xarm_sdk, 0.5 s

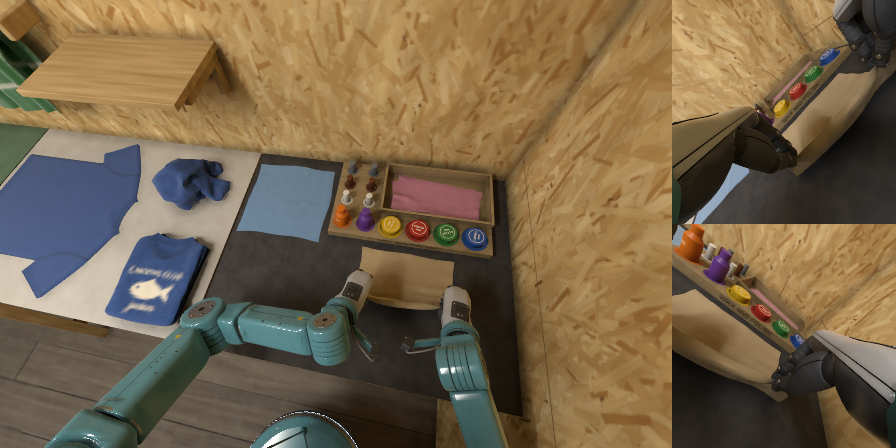R 616 -146 60, 19 2 -98, 98 9 19, 0, tips 14 41 125, 21 51 126, 2 47 126. L 562 39 61, 19 2 -98, -98 -11 -19, 0, tips 14 -40 125, 22 -50 125, 4 -49 125. Base. Camera 373 -38 781, 40 27 -88, 46 -89 -6
right.set_servo_cartesian([615.6, -146.0, 60.4, 169.0, 0.0, 95.3])
right.set_gripper_position(0)
right.move_thumb(13.9, 41.1, 125.4)
right.move_index(20.9, 50.5, 125.7)
right.move_middle(2.1, 47.4, 125.8)
left.set_servo_cartesian([561.8, 39.3, 60.7, -168.9, 0.1, -83.6])
left.set_gripper_position(0)
left.move_thumb(14.5, -40.4, 125.1)
left.move_index(21.8, -49.7, 125.5)
left.move_middle(4.3, -48.8, 124.7)
base.move(0.0, 0.0, 0.0)

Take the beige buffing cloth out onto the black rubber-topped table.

right.set_servo_cartesian([591.7, -153.5, 37.8, 171.4, 0.0, 94.8])
right.move_thumb(19.0, 71.3, 110.8)
right.move_index(19.1, 31.2, 116.7)
right.move_middle(5.4, 37.1, 119.5)
left.set_servo_cartesian([538.1, 32.4, 37.7, -171.5, 0.2, -84.0])
left.move_thumb(18.5, -70.7, 110.7)
left.move_index(18.5, -29.7, 115.7)
left.move_middle(4.9, -40.4, 119.8)
base.move(0.2, 0.0, 0.0)
